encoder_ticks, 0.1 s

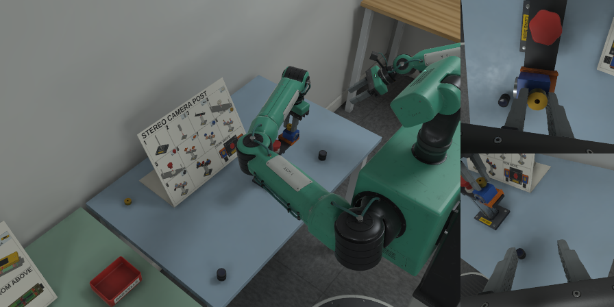R joints 31 106 -55 123 -53 20 -47, 472 -445 258, 59 46 -67, 61 -79 0, 54. L joints 81 -12 -87 63 -101 91 162, 574 -208 209, 0 0 -100, 100 -5 0, 24. Torso joints 719. Base. Camera -154 943 1444, 46 -53 -71, -75 -66 0
2399,3255,1423,3442,1445,2278,1514,54,2969,1909,1063,2759,904,3080,3889,24,719,0,0,2048

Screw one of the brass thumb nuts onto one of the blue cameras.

2398,3254,1424,3441,1444,2279,1515,54,2967,1907,1062,2755,903,3078,3887,0,719,0,0,2048
